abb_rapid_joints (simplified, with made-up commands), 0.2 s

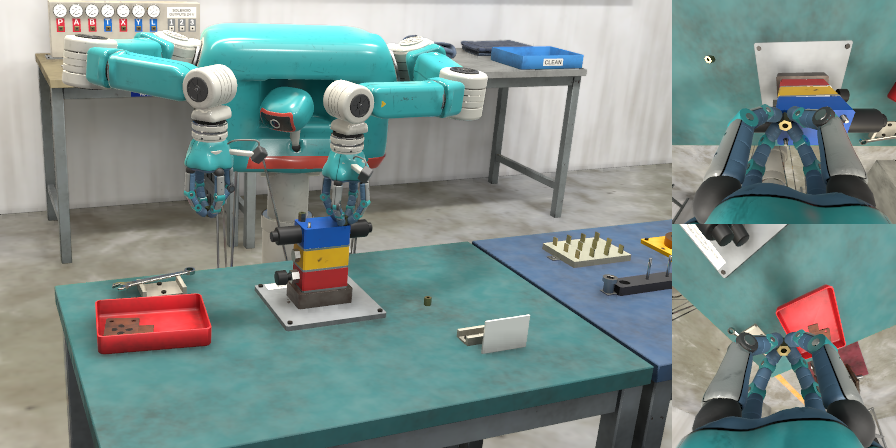R joints 88 51 -76 84 -83 89 -64, 525 -219 208, 0 -1 -100, 41 -91 0, 8, tips 0 -11 123, 11 0 123, 0 10 123, -11 0 123. L joints 88 22 -70 73 88 -94 -147, 495 29 179, 0 2 -100, 82 -57 -2, 14, tips 0 14 123, 12 0 123, 0 -13 123, -14 0 123. Torso joints 472. Base. Camera 1977 -307 707, -92 20 -34, 19 98 5
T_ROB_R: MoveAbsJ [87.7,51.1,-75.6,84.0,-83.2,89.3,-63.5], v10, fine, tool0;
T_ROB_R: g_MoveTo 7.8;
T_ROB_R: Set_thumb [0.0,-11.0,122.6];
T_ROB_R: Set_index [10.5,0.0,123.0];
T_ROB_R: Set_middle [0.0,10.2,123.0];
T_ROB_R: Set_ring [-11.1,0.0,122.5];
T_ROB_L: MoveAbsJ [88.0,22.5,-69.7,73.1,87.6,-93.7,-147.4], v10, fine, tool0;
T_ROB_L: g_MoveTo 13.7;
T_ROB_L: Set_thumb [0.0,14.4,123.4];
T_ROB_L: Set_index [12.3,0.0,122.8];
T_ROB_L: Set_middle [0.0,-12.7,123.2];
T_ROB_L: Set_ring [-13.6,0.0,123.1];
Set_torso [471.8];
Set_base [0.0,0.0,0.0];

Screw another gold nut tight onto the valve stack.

T_ROB_R: MoveAbsJ [87.5,51.0,-75.7,83.9,-83.3,89.1,-63.5], v10, fine, tool0;
T_ROB_R: g_MoveTo 0.0;
T_ROB_R: Set_thumb [0.0,1.8,114.9];
T_ROB_R: Set_index [-7.5,-3.0,112.0];
T_ROB_R: Set_middle [0.0,-9.3,110.3];
T_ROB_R: Set_ring [6.9,-3.0,111.6];
T_ROB_L: MoveAbsJ [87.3,22.0,-68.9,72.5,86.9,-94.2,-117.3], v20, fine, tool0;
T_ROB_L: g_MoveTo 21.3;
T_ROB_L: Set_thumb [0.0,18.4,123.4];
T_ROB_L: Set_index [17.3,0.0,122.8];
T_ROB_L: Set_middle [0.0,-17.8,123.2];
T_ROB_L: Set_ring [-17.6,0.0,123.1];
Set_torso [473.3];
